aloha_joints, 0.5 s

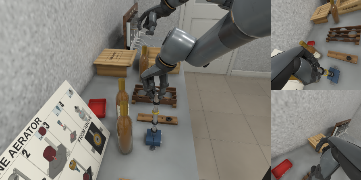R joints 18 85 -2 117 -128 90 -75, 540 -370 381, 39 15 -91, 35 -93 0, 28, tips 17 16 108, 27 77 109, 6 44 75, -13 40 67. L joints 108 31 -111 107 73 -35 63, 500 -116 234, -12 13 -98, -68 71 18, 11, tips 16 -32 123, 25 -61 124, 6 -59 124, -14 -43 56. Torso joints 786. Camera 586 443 616, -1 -84 -54, -100 1 1
[1.884, 0.542, -1.942, 1.863, 1.280, -0.619, 1.099, 0.11, 0.016, -0.032, 0.123, 0.025, -0.061, 0.124, 0.006, -0.059, 0.124, -0.014, -0.043, 0.056, 0.318, 1.488, -0.040, 2.036, -2.229, 1.574, -1.307, 0.29, 0.017, 0.016, 0.108, 0.027, 0.077, 0.109, 0.006, 0.044, 0.075, -0.013, 0.040, 0.067, 0.786]

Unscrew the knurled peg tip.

[1.854, 0.391, -1.840, 1.799, 1.288, -1.171, 2.097, 0.00, 0.020, -0.049, 0.117, 0.024, -0.053, 0.121, 0.006, -0.054, 0.122, -0.013, -0.042, 0.057, 0.317, 1.486, -0.043, 2.033, -2.232, 1.571, -1.308, 0.29, 0.017, 0.016, 0.108, 0.026, 0.076, 0.109, 0.006, 0.044, 0.075, -0.013, 0.040, 0.067, 0.787]
